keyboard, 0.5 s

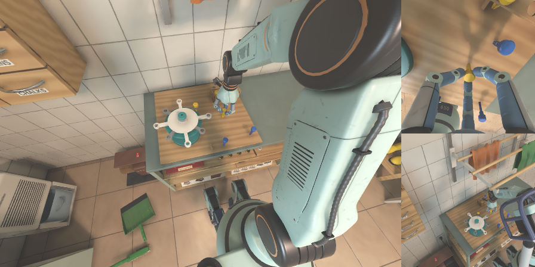R 118 523 436, 0 100 1, 100 0 9, 19, tips 0 -16 146, 17 9 146, -15 9 146. Base. Camera 596, 0 87 50, 100 0 0

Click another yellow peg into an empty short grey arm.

> a20 r71 s26 q5 x15
